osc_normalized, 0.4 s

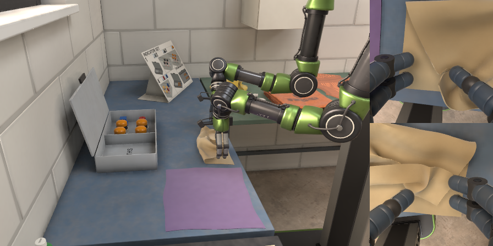R 425 -268 46, 7 0 -100, -1 -100 0, 36, tips 0 -27 145, 12 26 147, -12 26 147. L 441 -58 30, 0 10 -99, -1 -99 -10, 37, tips 0 28 146, 12 -26 146, -12 -26 146. Base. Camera 645 933 594, -7 -91 -41, -100 8 -1

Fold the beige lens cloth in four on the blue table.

[0.044, -0.005, -0.070, 0.006, 0.049, 0.018, 0.42, 0.000, 0.000, 0.000, 0.000, 0.000, 0.000, 0.000, 0.000, 0.000, -0.037, -0.038, 0.023, -0.087, -0.009, 0.001, 0.42, 0.000, 0.000, 0.000, 0.000, 0.000, 0.000, 0.000, 0.000, 0.000, 0.000, 0.000, 0.000]
